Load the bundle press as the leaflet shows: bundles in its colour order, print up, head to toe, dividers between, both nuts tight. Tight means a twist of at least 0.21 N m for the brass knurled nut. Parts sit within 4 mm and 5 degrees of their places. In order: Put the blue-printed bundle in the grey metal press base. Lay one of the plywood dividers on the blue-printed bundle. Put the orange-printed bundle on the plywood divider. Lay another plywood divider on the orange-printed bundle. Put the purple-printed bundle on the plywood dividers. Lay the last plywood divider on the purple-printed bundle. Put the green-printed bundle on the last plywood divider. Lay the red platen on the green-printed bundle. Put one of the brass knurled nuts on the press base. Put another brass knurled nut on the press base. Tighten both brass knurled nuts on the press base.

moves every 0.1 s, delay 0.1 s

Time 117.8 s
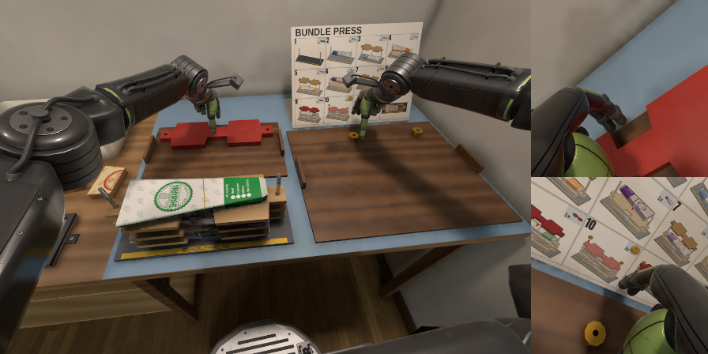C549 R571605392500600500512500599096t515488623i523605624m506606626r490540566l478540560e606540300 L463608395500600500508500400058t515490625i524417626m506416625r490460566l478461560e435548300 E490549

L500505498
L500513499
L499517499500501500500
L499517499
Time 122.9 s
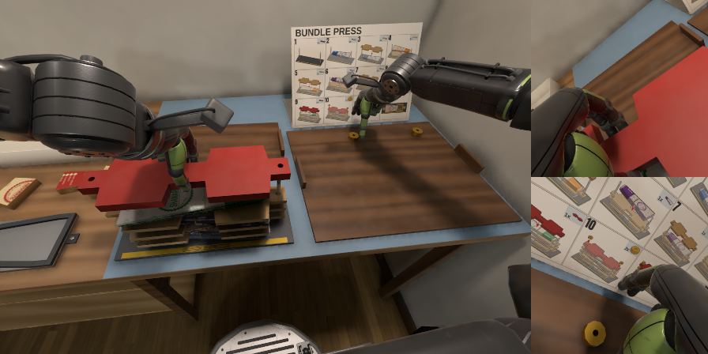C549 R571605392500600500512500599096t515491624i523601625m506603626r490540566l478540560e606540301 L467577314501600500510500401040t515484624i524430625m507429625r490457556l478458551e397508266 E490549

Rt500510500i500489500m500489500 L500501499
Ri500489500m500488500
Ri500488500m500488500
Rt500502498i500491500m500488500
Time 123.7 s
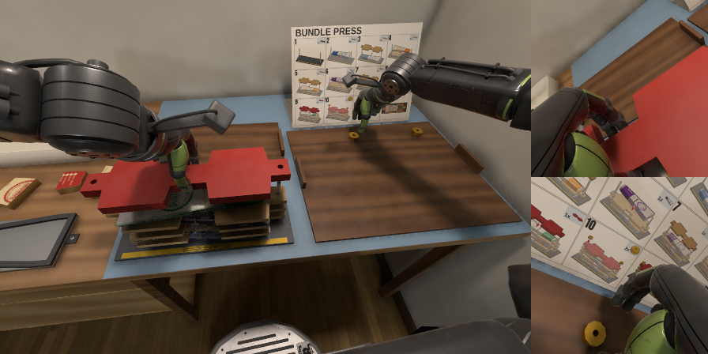C549 R571605392500600500512500599051t515512625i523577626m506578626r490540566l478540560e606540301 L467578315501600499511499401040t515484624i524430625m507429625r490457556l478458551e397509267 E490549

Ri501500500m500499500r500500501l501500500
Rt500509499i500497499m500496499r500500499l501500499 L499499499501501500500
Rt500502500i500503500m500502500r500500501l500499501
Ri500502500 L499501499
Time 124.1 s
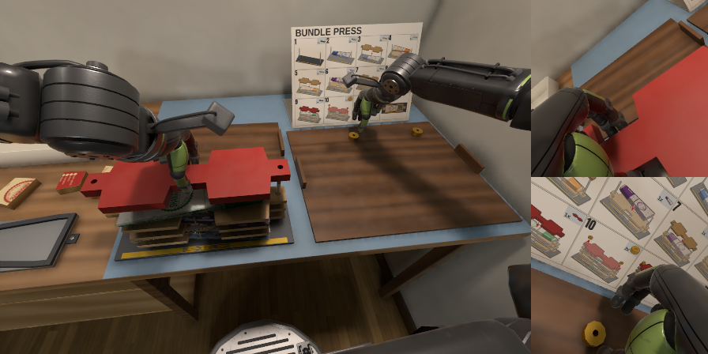C549 R571605392500600500512500599042t515518624i524575625m506575625r490540566l479540559e606540301 L467578315501600500510500401040t515484624i524430625m507429625r490457556l478458551e397509267 E490549

L499503499500500499500
L499504498
L499503498
hold
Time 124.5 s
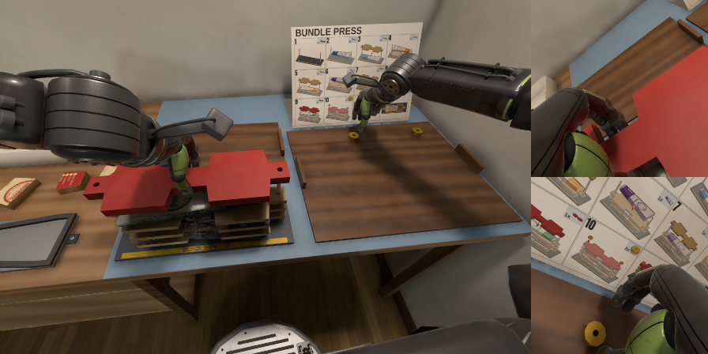C549 R571605392500600500512500599046t515516624i524577625m506577625r490540566l479539560e606540301 L467580314502600500510499401040t515484624i524430625m507429625r490457556l478458551e397510267 E490549

L500499499
hold
hold
R499506498 L499504499
R499515498 L499510499
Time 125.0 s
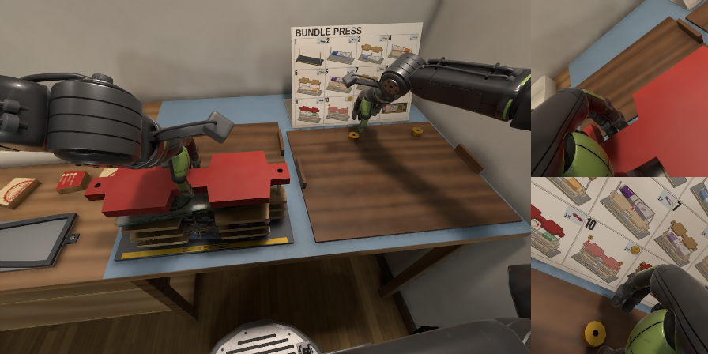C549 R571605392500600500512500599046t515516624i524577625m506577625r490540566l479539560e606540301 L467581315502600500510499401040t515484624i524430625m507429625r490457556l478458551e397511268 E490549

R499522498 L499511499
R499523499 L500509500
R499518498 L500508499e503502504
R499511499 L499507499e502501503
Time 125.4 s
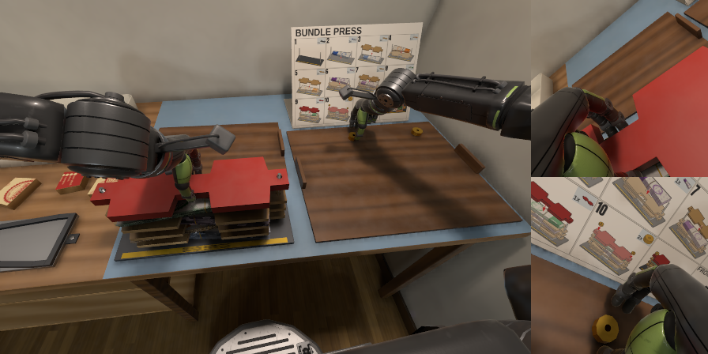C549 R571615391500600500512500599046t515516624i524577625m506577625r490540566l479539560e605545302 L467586315502600499510499401040t515484624i524430625m507429625r490457556l478458551e398513270 E490549

R499505498 L499503499
hold
hold
R500498499
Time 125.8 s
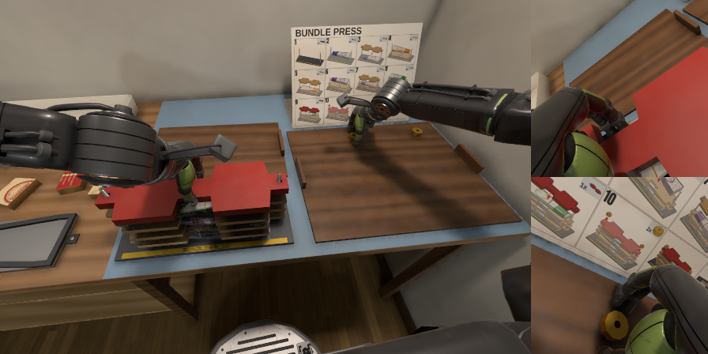C549 R571618391500600500512500599046t515516624i524577625m506577625r490540566l479539560e605545302 L467588315502600500510499401040t515484624i524430625m507429625r490457556l478458551e398513271 E490549

hold
hold
L499498499
L498498499
hold
L499498499
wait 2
Rt500505500i500495500m500495500 L499499499t502482497i499509498m499508498
Lt501500500i500501500m500501500
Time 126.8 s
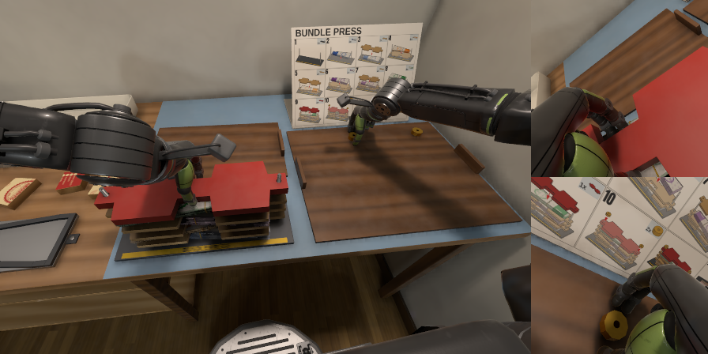C549 R571617391500600500512500599046t515516624i524577625m506577625r490540566l479539560e605545302 L467588315502600500510499401040t515484624i524430625m507429625r490457556l478458551e397514271 E490549

Rt500505500i500495500 Lt500502500i500498500m500498500
Rt500505500i500495500m500495500 Lt500504500i500496500m500496500
Rt500504500i500495500 Lt500508500i500488500m500489500r500501502l500501501
Rt500504500i500495500m500495500 Li500488500m500488500r500500504l501503503
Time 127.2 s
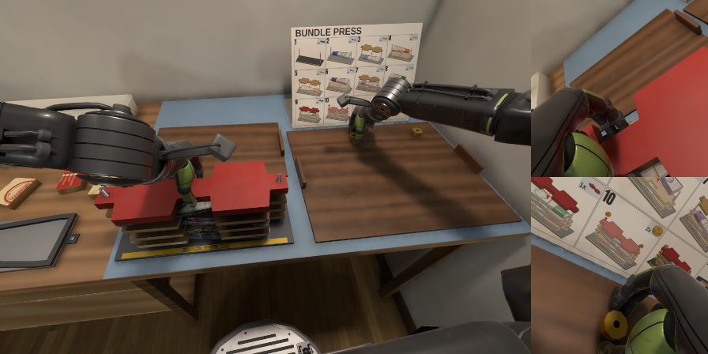C549 R571617391500600500512500599035t515522625i524571625m506572625r490540566l479539560e605545302 L467588315502600500510499400045t516487624i524427626m507427625r490457556l478458551e397514271 E490549

Rt500504500i500495500m500495500 Lt500502500i500492500m500492500r500501505l501502505
Rt500505500i500495500m500495500 Lt500498500r500503505l500501503
Rt500505500i500500499m500495500 Lr500503504l500500502
Rt500503499i500498499m500499499 Lt499498500i500501500r500502503l500500502
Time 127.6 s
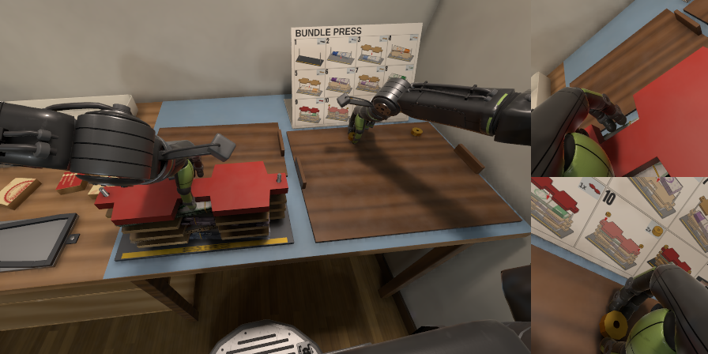C549 R571617391500600500512500599025t515526625i524567626m506566625r490540566l479539560e605545302 L467588315502600500510499401060t516492624i524416626m507416626r490459562l478461555e397514271 E490549

Rt501510497i499494498m500497498r500500498l500501498 Lr500500502
Rt501515495i499491498m500494497r500500497l501500497 Lr500500502l501500502
R498495499t501512497i499493499m500495498l501500497 L500496499l501500502
R497488498r500500497l501501497 L500491499r500500502
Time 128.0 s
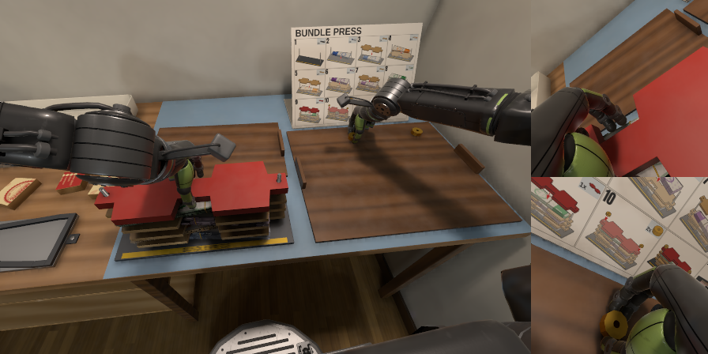C549 R571618391500600500512500599024t515527624i524566625m506565625r490540565l479539558e605545302 L467588315502600500510499401059t515490624i524417626m507416626r490460564l478461557e397514271 E490549

R490480494500498500500i499493498r500500497l501500497 L494482500500498500500l500500502
R479474488500496500500l500500498e501486497 L485472504500495500500
R468474481500494500500t501512497i499492498m500495498r499500497l500500498e500486498 L474468509500492500500
R459477477500491500500t501514496m500494498l500500498e499489499 L462470514500487500500
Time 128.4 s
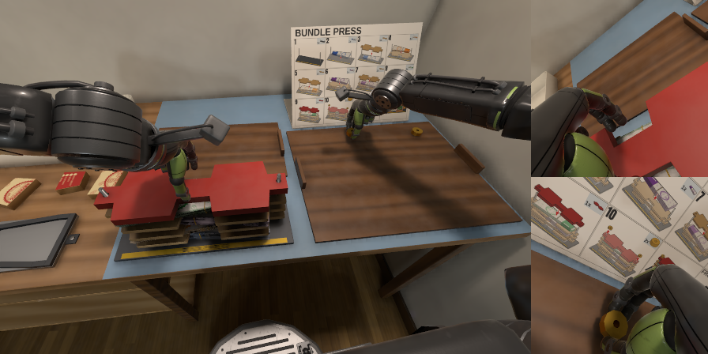C549 R565609388500600500508500600023t515527624i524566625m506565625r491540561l479539555e606540301 L463579317502600500515499401059t515490624i524417626m507416626r490460566l478461560e394510264 E490549

R455481475500490500500t502516496i498491498m500493498r500500497l500501498e496489501 L455474517500484500500
R453483474500490500500r500501497l500501498 L453477519500483501500
R454484474500491500500i498490497 L453478519500483501500e492500487
R454484474500490500500l500501499 L453477518500483501500e494498488
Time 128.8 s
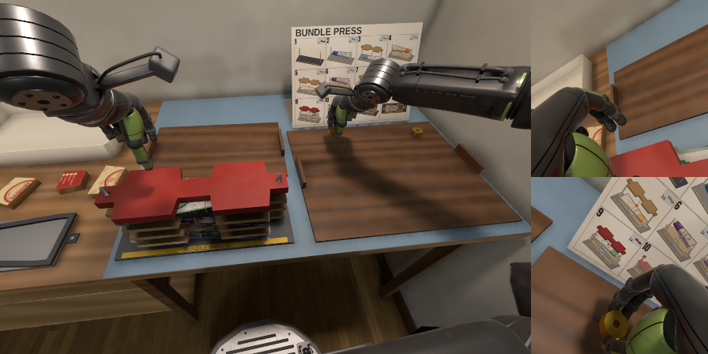C549 R546601377500600500493500600023t515528624i524566626m506565625r490541558l479540552e604536302 L444568325502600500538499408059t515490624i524417626m507416626r490460566l478461560e389510257 E490549

R454484474499490500500 L453477518500483501500e495499491
R455484474499490500500r500501499l500501499 L453478519501483500500e497499495
R454483474500490500500 L453478519501483500500
R454484473500490500500 L453478519500484501500
